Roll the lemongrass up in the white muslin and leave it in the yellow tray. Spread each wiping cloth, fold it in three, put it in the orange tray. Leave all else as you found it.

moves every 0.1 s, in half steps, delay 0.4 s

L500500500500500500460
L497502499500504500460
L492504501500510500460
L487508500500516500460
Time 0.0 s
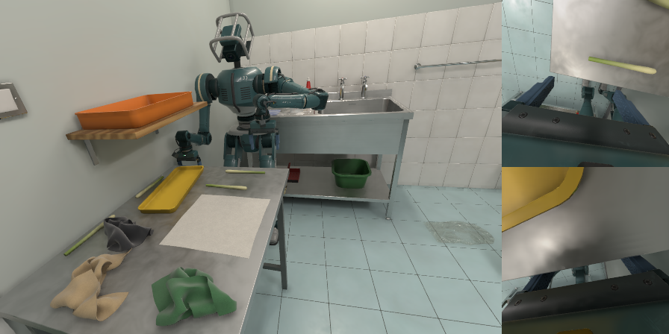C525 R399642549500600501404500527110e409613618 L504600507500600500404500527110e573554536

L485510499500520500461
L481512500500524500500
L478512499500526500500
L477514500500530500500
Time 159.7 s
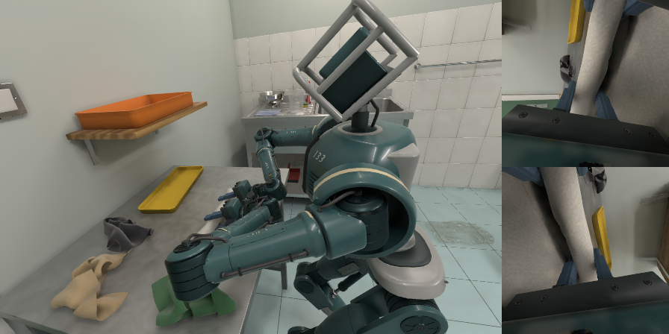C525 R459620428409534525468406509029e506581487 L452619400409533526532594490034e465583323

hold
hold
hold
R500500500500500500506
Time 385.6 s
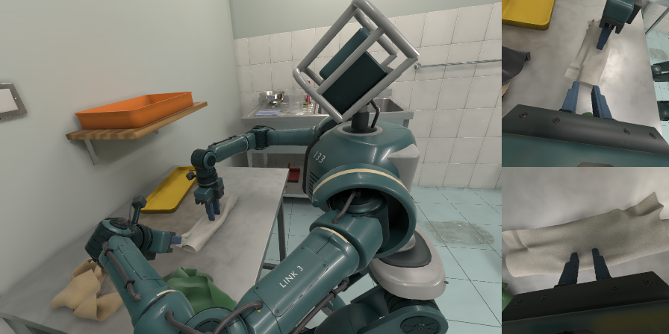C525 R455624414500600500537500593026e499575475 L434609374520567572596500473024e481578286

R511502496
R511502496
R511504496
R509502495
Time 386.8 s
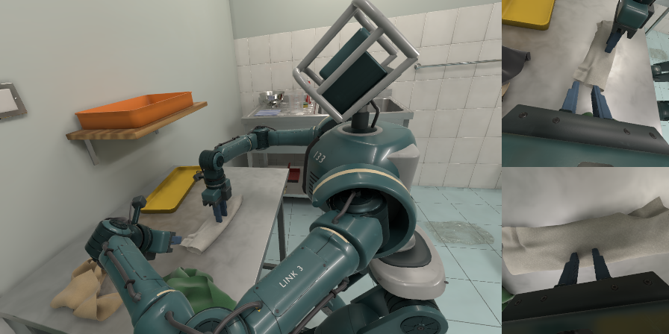C525 R462625412500600500537500593026e500576477 L434609374520567572596500473024e481578286

hold
R500486500
R494472500502500499500
R473476503
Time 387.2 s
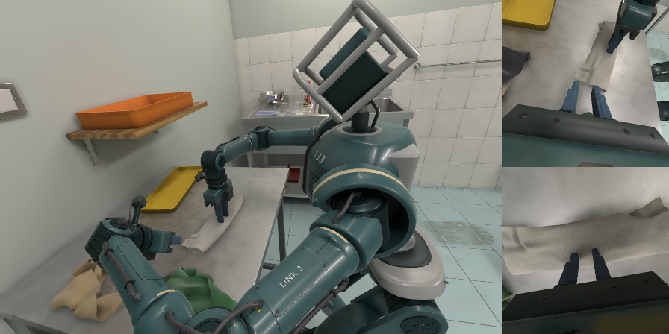C525 R463625411500600500537500593026e500576477 L434609374520567572596500473024e481578286

R458492506
R464510506
R477520501
R492518501
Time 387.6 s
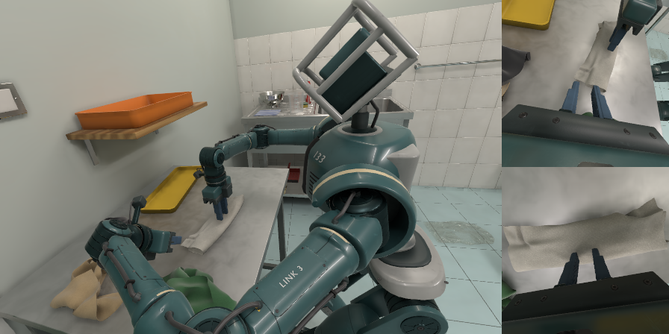C525 R460621411500600501537499593026e499574475 L434609374520567572596500473024e481578286

hold
hold
hold
hold
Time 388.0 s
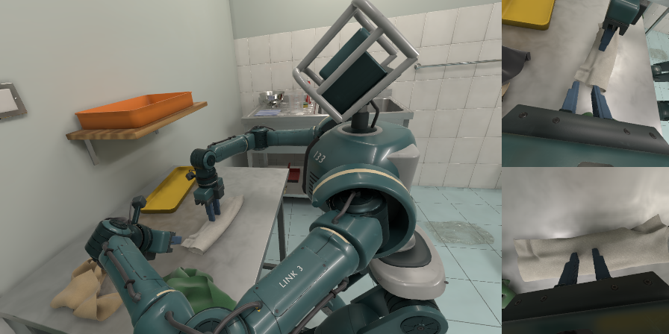C525 R455624412501600501537499593026e498575473 L434609374520567572596500473024e481578286

R500502500
R500504500
R500506500
hold
R504506499
R507506496
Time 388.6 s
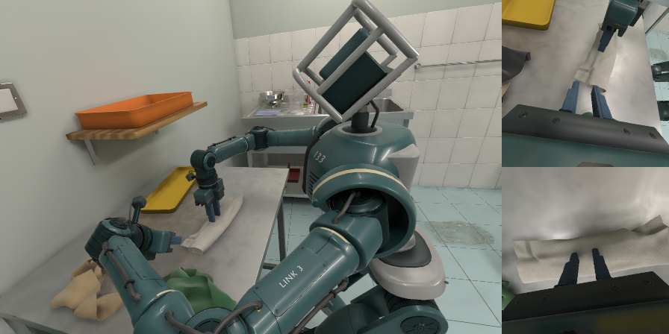C525 R455624412500600501537499593026e498575473 L434609374520567572596500473024e481578286

R511506494
R511506496
R511504496
R511504494
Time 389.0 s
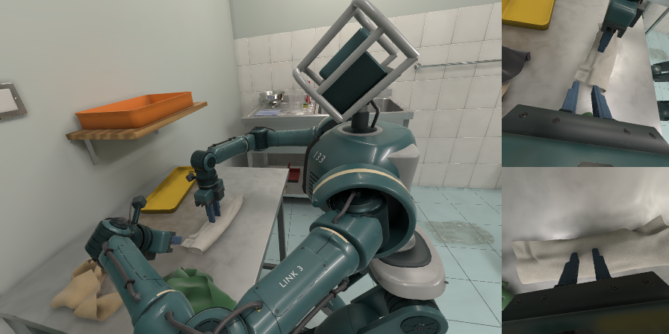C525 R455624412500600501537499593026e498576473 L434609374520567572596500473024e481578286

R511504494
R513504495
R513504495
R511506496
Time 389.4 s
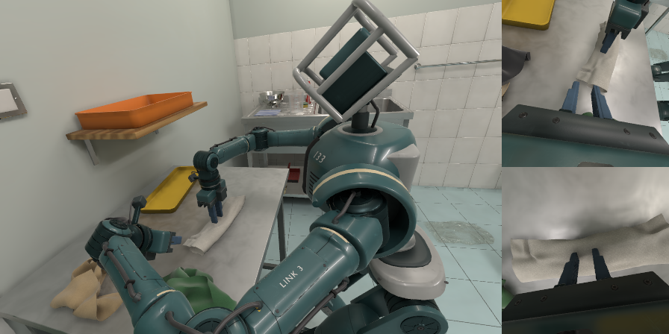C525 R458625411500600501537499593026e499576474 L434609374520567572596500473024e481578286

R511504494
R511504494
R511504494
R513504494
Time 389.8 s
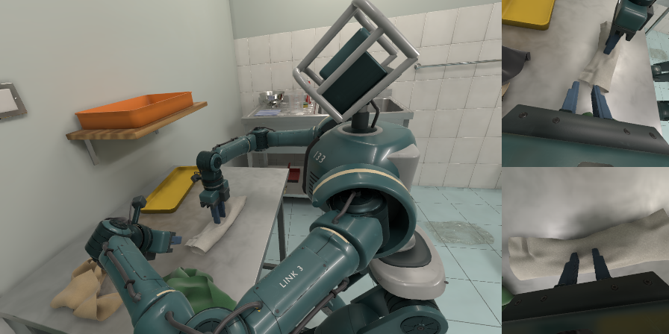C525 R460625410500600501537499593026e499576474 L434609374520567572596500473024e481578286

R513504494
R511504496
R511504496
R511504494
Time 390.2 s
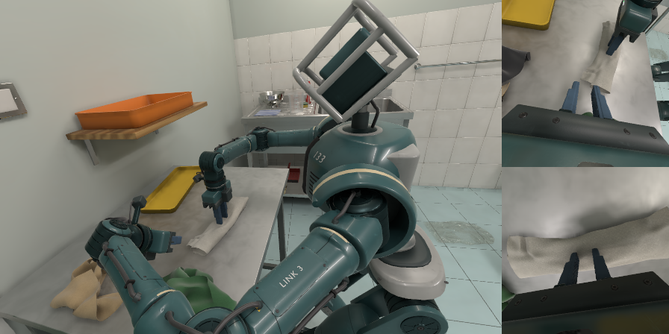C525 R462625409500600501537499593026e499576475 L434609374520567572596500473024e481578286

R511504494
R513504495
R513504495
R511506496
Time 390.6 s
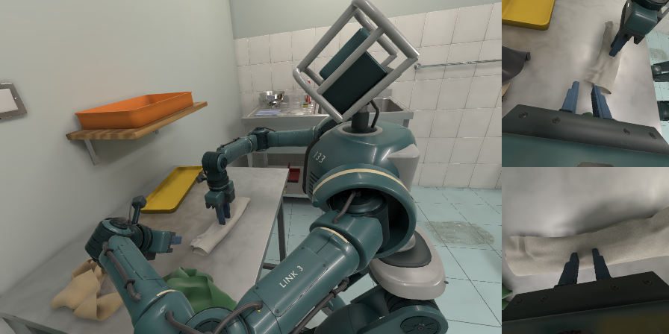C525 R465625408500600501537499593026e499577475 L434609374520567572596500473024e481578286

R508506497
hold
hold
hold
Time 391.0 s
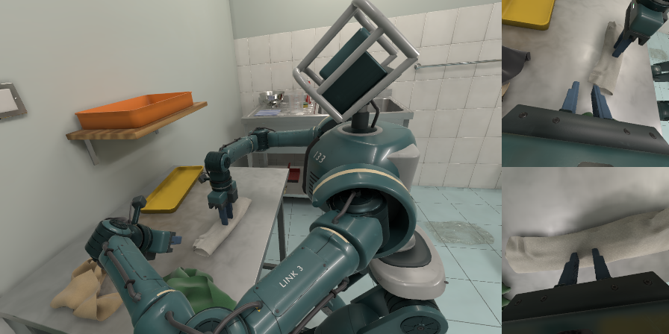C525 R467624407500600500537500593026e499577475 L434609374520567572596500473024e481578286

hold
hold
hold
hold
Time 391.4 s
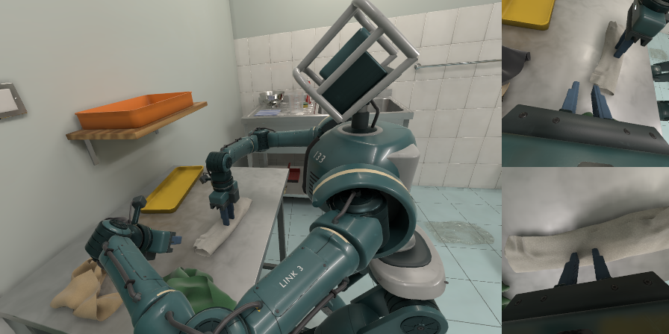C525 R468625407500600500537500593026e499577475 L434609374520567572596500473024e481578286

R500490500500500500540 L502500499498500501540
R500474500500500500540 L504500501494500502540
R501460502500498500540 L507500502492502503540
R503460503502496499540 L508500504491502503540
R503472509502488499540 L508500504489502504540
R505486513500480500540 L508500504489502504540
R506494519500474500540 L510500503487500506533e498484501
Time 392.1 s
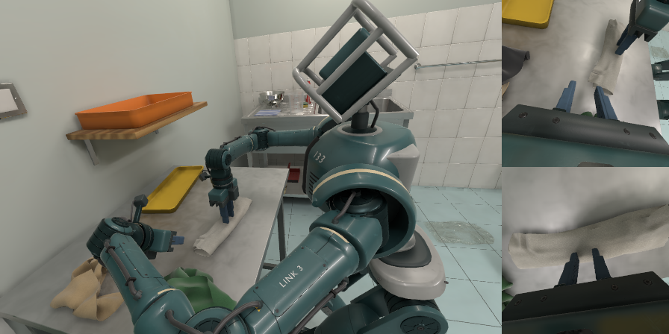C525 R468620407500600500537500593026e499575475 L435609374520569569596500472044e480578286

R507496521500470500540 L511500502486502507500e498480501
R508494523500468500540 L511500502485502505500
R508496525500468500533 L512502504485502505500
R508496523500466500500 L512502504485502505500
